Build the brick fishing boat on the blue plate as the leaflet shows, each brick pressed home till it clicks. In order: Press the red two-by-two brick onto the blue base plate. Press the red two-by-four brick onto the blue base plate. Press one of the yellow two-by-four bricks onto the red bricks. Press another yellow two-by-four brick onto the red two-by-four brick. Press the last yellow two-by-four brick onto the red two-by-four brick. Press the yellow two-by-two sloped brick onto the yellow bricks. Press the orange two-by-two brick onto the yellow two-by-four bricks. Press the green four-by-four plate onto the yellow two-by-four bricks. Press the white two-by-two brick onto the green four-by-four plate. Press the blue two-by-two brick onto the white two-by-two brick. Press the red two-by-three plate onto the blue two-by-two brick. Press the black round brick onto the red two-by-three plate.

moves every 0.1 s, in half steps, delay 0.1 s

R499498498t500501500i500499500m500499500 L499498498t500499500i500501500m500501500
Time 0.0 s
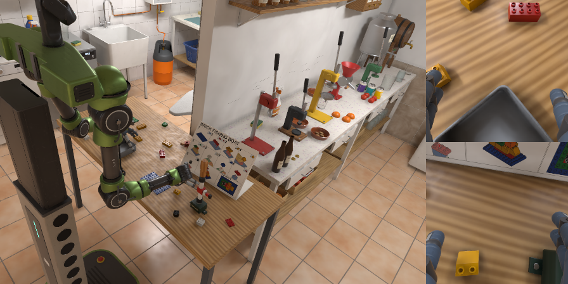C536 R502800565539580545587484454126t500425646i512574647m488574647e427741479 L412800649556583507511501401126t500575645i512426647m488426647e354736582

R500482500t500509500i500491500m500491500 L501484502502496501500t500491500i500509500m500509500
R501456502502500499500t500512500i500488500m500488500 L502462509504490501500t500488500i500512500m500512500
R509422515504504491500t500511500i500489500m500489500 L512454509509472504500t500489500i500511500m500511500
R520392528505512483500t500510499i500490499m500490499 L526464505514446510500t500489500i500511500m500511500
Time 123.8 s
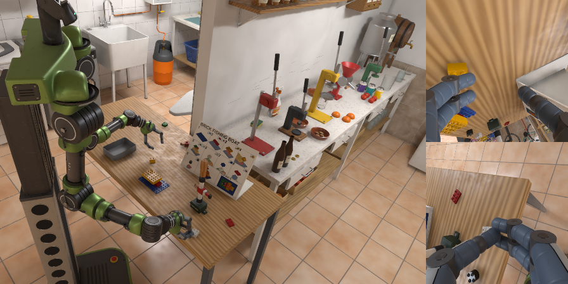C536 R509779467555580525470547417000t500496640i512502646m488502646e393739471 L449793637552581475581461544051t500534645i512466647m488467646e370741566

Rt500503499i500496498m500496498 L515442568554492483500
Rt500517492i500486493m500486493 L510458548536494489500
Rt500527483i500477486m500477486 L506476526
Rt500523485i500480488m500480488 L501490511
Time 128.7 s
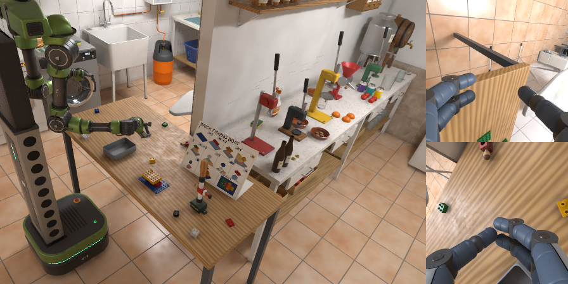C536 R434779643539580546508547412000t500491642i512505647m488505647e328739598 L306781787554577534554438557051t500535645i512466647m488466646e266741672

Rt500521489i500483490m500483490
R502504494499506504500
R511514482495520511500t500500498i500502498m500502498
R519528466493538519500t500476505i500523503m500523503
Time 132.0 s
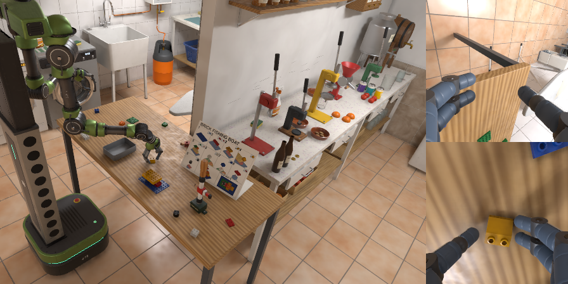C536 R445810623500600500418500443043t500469645i512529647m488529647e347741599 L306781787554577534554438557051t500535645i512466647m488466646e266741672

Rt500505500i500494500m500494500
Rt500505500i500494500m500494500
R499494498t500505500i500494500m500494500
R501470496500498500500t500505500i500494500m500494500
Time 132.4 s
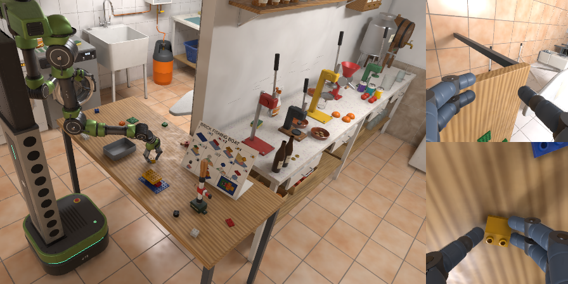C536 R446810623500600500418500443028t500476646i512521647m488522647e347741599 L306781787554577534554438557051t500535645i512466647m488466646e266741672

R505446489504494501500t500504499i500496499m500496499
R520440470513482497500t500513495i500491496m500489496
R535446445525472492500t500521491i500486494m500482493
R546438417529470485500t500521490i500486494m500480491
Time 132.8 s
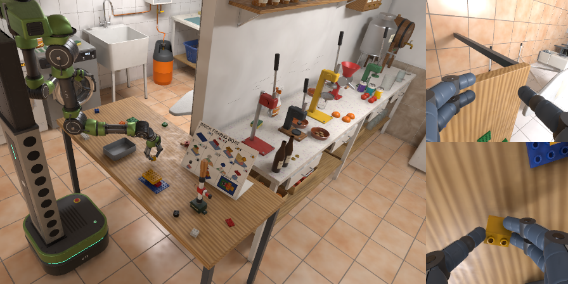C536 R447804621500600503420502440023t500478645i512516646m488521648e347741599 L306781787554577534554438557051t500535645i512466647m488466646e266741672

R551428393528474480500t500520491m500475490
R550430372519478482500t500518493i500497500m500472489
R549446360508478486500i500500501m500471488
R547466353492472492500i500502502
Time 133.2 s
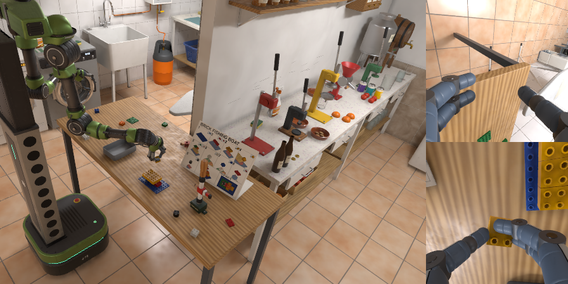C536 R456792603508598519433520429014t500483643i512505641m488524648e353741597 L306781787554577534554438557051t500535645i512466647m488466646e266741672

R541484351480464499500
R534502362471460507500
R523516380470462513500
R512528414474474512500
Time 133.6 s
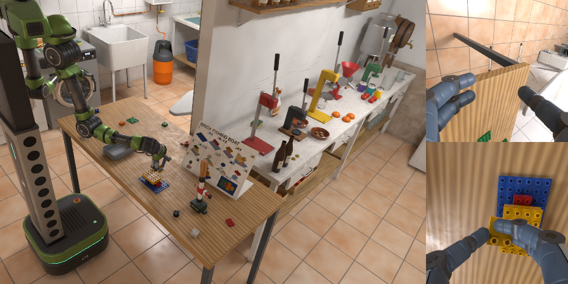C536 R463790579506599510449512415014t500483643i512505642m488524648e368738590 L306781787554577534554438557051t500535645i512466647m488466646e266741672

R505534450481484510500
R500530477
R496520491
R497510497
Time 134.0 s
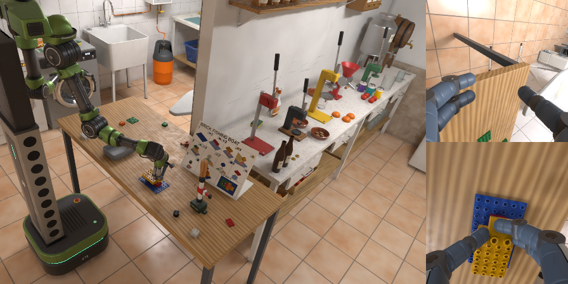C536 R464796569500600501457501410014t500483643i512505642m488524648e377735586 L306781787554577534554438557051t500535645i512466647m488466646e266741672

Ri500503502m500470487
hold
hold
hold
hold
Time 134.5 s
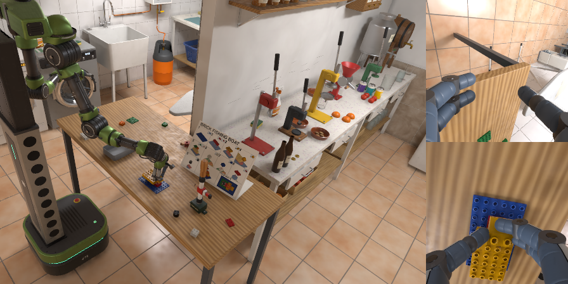C536 R464797569500600500457500410015t500483643i512506643m488524648e377735585 L306781787554577534554438557051t500535645i512466647m488466646e266741672

R496498501
hold
R496498501
hold
hold
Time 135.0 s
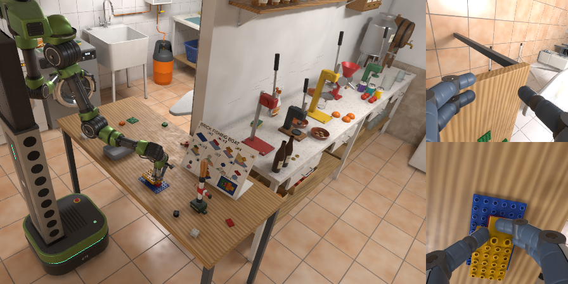C536 R464797569500600500457500410015t500483643i512506643m488524648e376735586 L306781787554577534554438557051t500535645i512466647m488466646e266741672

R497498505489498495500
R497498510475496492500
R496496514468494488500
R496494514470494488500
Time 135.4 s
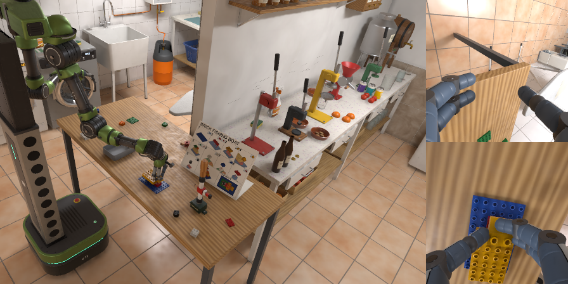C536 R464797570502600495458496410015t500483643i512506643m488524648e375736587 L306781787554577534554438557051t500535645i512466647m488466646e266741672

R496496507479496493500t500517493m500469486
hold
R498500499
hold
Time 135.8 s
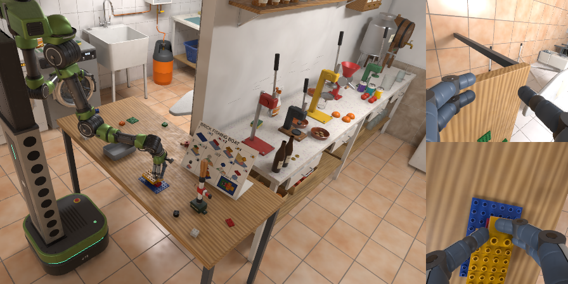C536 R464796571507598481459485410015t500483644i512506643m488524647e370737591 L306781787554577534554438557051t500535645i512466647m488466646e266741672

hold
hold
hold
R496502499498500499500i500503502
R497508497
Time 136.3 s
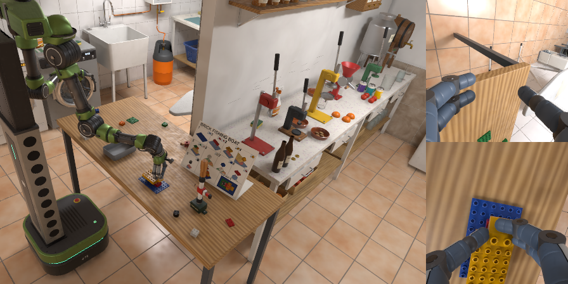C536 R464796571507598481459485410015t500483644i512506643m488524647e370737591 L306781787554577534554438557051t500535645i512466647m488466646e266741672

R497518497
R499526498
R498530499
R498526501
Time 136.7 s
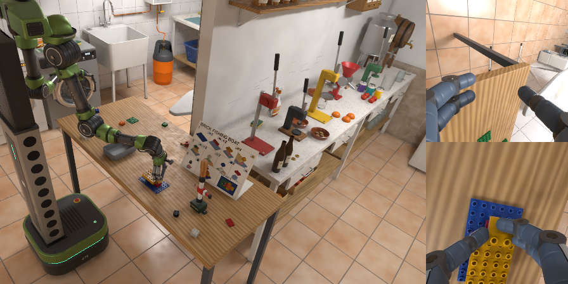C536 R464799571507598480460484410016t500483644i512508644m488524647e370737591 L306781787554577534554438557051t500535645i512466647m488466646e266741672

R496520501t500516494i500500501
R496514501
R498516499
R498518499
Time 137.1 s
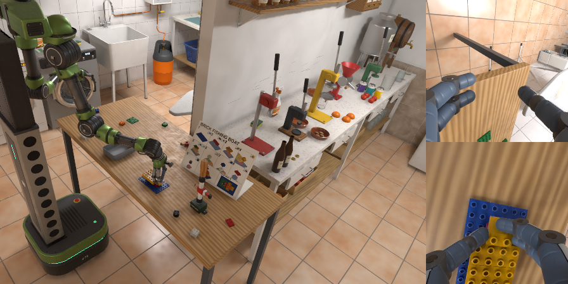C536 R464803571507598480459484410016t500482644i512507644m488523647e370737591 L306781787554577534554438557051t500535645i512466647m488466646e266741672

R498522499
R496522499
Ri500501500m500471487
hold
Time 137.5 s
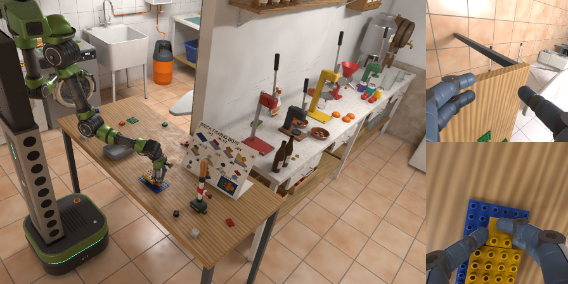C536 R464804571507598480459484410016t500483644i512508644m488523647e371737591 L305781787554577534554438557051t500535645i512466647m488466646e266741672

R496514501t500519492i500493496m500477492
R496508499
R496502499
R496498499
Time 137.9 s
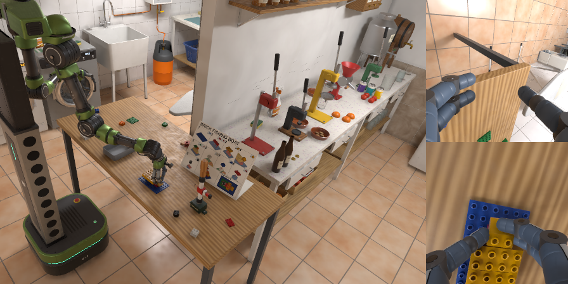C536 R464805571508598480459484410016t500484643i512508643m488524647e371737591 L305782787554577534554438557051t500535645i512466647m488466646e266741672

R496498499500498500500t500517492i500497499m500474492
hold
Ri500500501m500474491
hold
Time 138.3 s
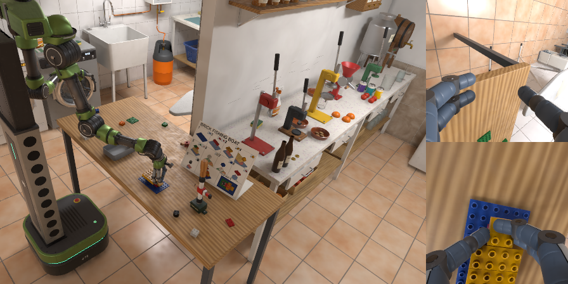C536 R464804571507598480460484410014t500484643i512504641m488525647e370737591 L306781787554577534554438557051t500535645i512466647m488466646e266741672

hold
R498498499t500513495m500480494
R498496499t500505498m500493498
R498494499t500499500i500501500m500501500
Rt500498500i500502500m500502500
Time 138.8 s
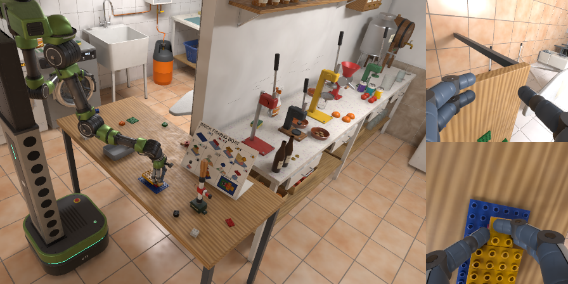C536 R463804571507598480460484410015t500483643i512504642m488526648e370737591 L306781787554577534554438557051t500535645i512466647m488466646e266741672

R501492498t500497500i500504500m500503500
R501490496t500496500i500505501m500503500
R498478491506504502500t500489501i500518503m500507499
R489466487514510504500i500519504m500503499
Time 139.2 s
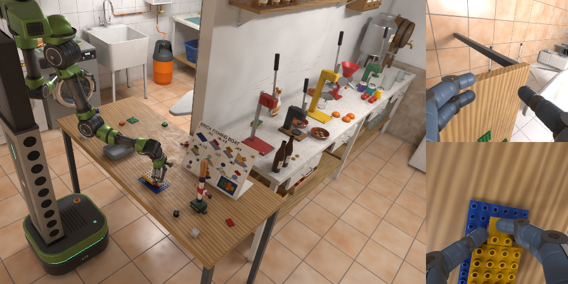C536 R464803571507598480460484410023t500479643i512509642m488529648e370737591 L306781787554577534554438557051t500535645i512466647m488466646e266741672

R477458476523516506500t500492501i500517503m500500499
R465460468529518508500t500496501i500510502
R463474468527518507500
R470488474521514506500i500503501
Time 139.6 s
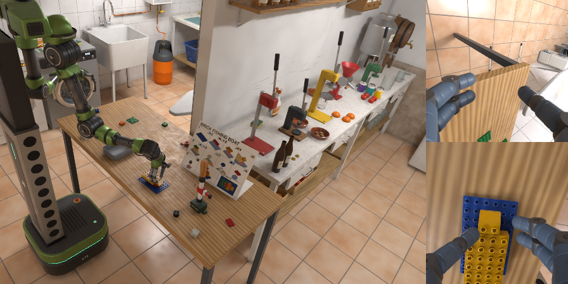C536 R460797567503600492453495412042t500470645i512527646m488531647e370737589 L306781787554577534554438557051t500535645i512466647m488466646e266741672

R479496484m500499500
R489498493506504502500
R496498499
hold
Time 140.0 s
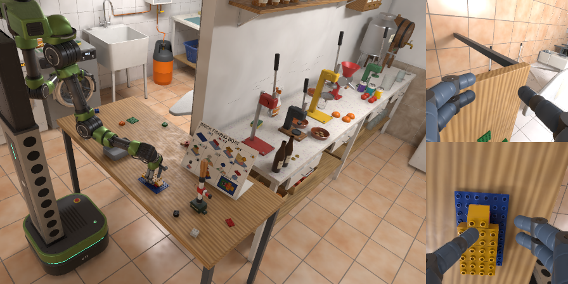C536 R457796565501600500448500414043t500469645i512529647m488530647e370737587 L306781787554577534554438557051t500535645i512466647m488466646e266741672

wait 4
R497500497
hold
hold
hold
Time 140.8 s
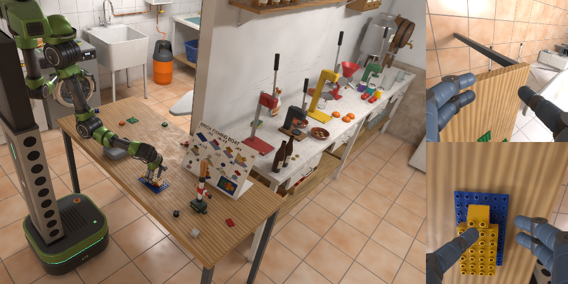C536 R457796565501600500448500414043t500469645i512529647m488530647e370737587 L306781787554577534554438557051t500535645i512466647m488466646e266741672

R499506498499500502500
R499514498
R499520498
R498522499
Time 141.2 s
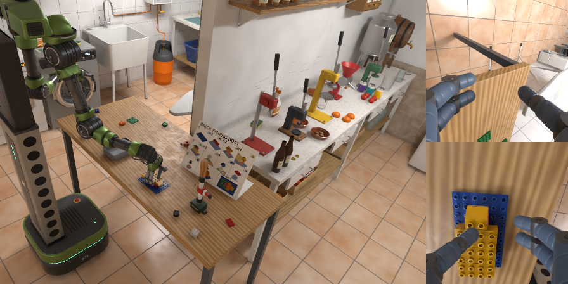C536 R457797565500600500448500414043t500469645i512529647m488530647e370737587 L306781787554577534554438557051t500535645i512466647m488466646e266741672

R497522497
R497522497
R495522495
R495524495t500499501
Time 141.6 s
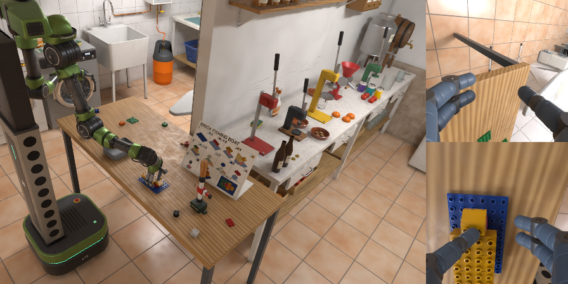C536 R457801564500600500448500414043t500470645i512529647m488530647e370737586 L306781787554577534554438557051t500535645i512466647m488466646e266741672

R495524495
R495522495
R497514497t500498502
R498504499
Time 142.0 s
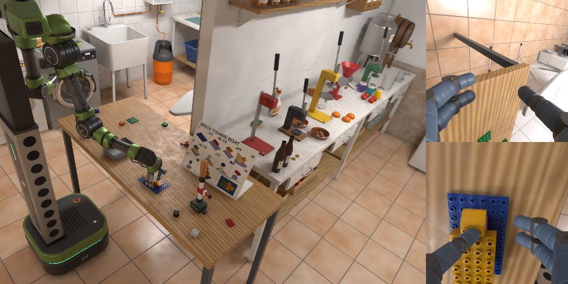C536 R457801564502600501448502414043t500470644i512529647m488530647e371737586 L305782787554577534554438557051t500535645i512466647m488466646e266741672

R499490502
R499480502
R499480502
R498484501
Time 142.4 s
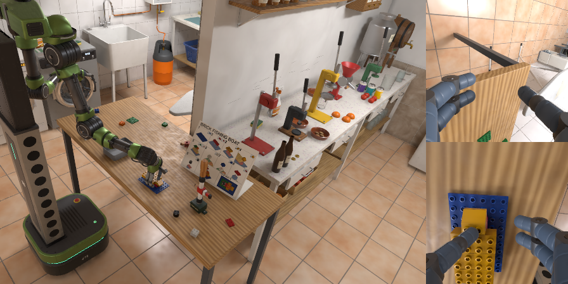C536 R457800564500600500448500414044t500468646i512529647m488530647e370737586 L306781787554577534554438557051t500535645i512466647m488466646e266741672

Rt500501500
Rt500501499
hold
hold
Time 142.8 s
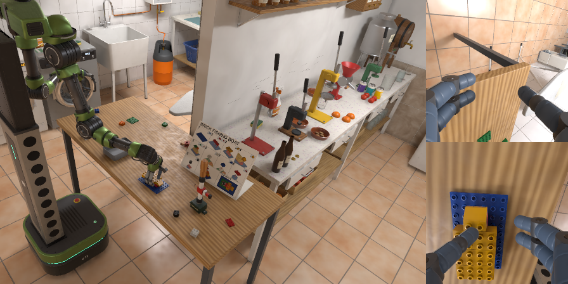C536 R457798565500600500448500414044t500469646i512529647m488530647e370737586 L306781787554577534554438557051t500535645i512466647m488466646e266741672

Rt500496500i500505500m500504500
R498494499
R496476509493494494500i500504500
R490460524485486486500
R479458557470474474500
